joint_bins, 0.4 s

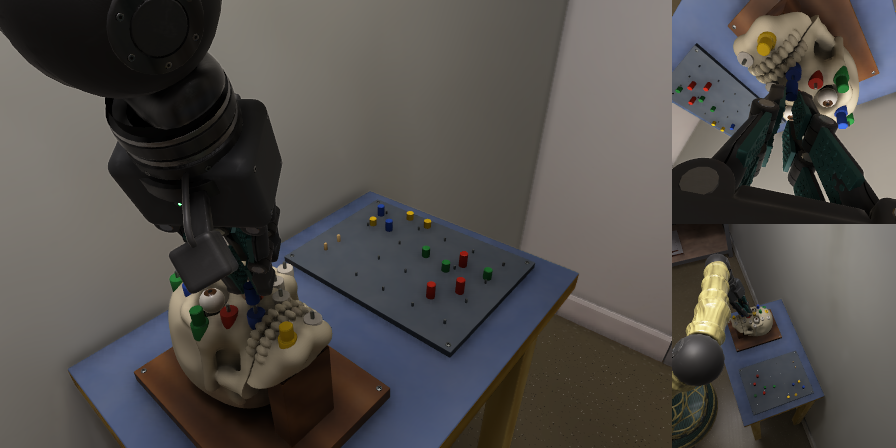R joints 138 6 69 114 -67 -80 137, 540 133 186, 32 -29 -90, 67 74 0, 10. Torso joints 460. Camera 240 244 414, 71 -46 -54, -57 -82 -5

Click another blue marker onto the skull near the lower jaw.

127 127 126 129 126 131 130 0 128
